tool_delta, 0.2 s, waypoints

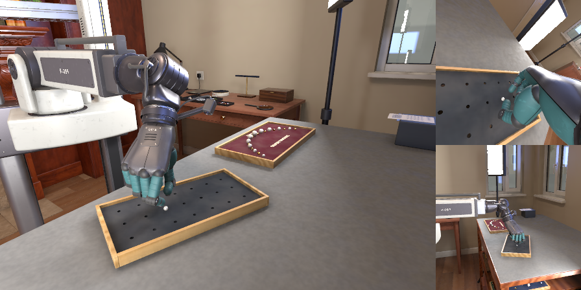R -100 252 401, 1 100 5, -16 5 -99, 5, tips 17 31 104, 18 65 105, 6 36 86, -9 32 78, -19 32 70. Camera 282, -1 34 94, 100 2 0

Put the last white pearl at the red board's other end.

R500501512500500500495t500505500i500497500m500500500r500500499l500500500
